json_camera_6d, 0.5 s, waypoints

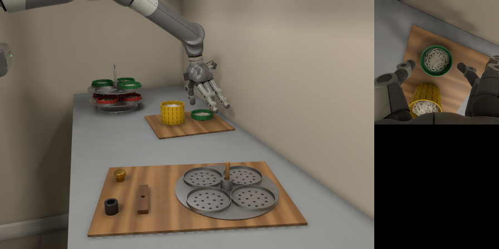R 61 -87 1350, 15 89 43, 59 27 -76, 104, tips 0 -65 176, 30 122 159, 0 63 178, -30 124 157. Base. Camera 434, -1 -94 -33
{"arm": {"position": [0.061, -0.087, 1.350], "rotation": [0.795, -0.362, 0.487, 0.589, 0.267, -0.763], "gripper": 0.104, "thumb": [0.000, -0.065, 0.176], "index": [0.030, 0.122, 0.159], "middle": [0.000, 0.063, 0.178], "ring": [-0.030, 0.124, 0.157]}, "base": [0.000, 0.000, 0.000]}

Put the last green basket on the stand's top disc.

{"arm": {"position": [0.061, -0.058, 1.360], "rotation": [0.800, -0.357, 0.481, 0.581, 0.265, -0.769], "gripper": 0.105, "thumb": [0.000, -0.066, 0.176], "index": [0.030, 0.126, 0.156], "middle": [0.000, 0.063, 0.178], "ring": [-0.030, 0.124, 0.158]}, "base": [0.000, 0.000, 0.000]}
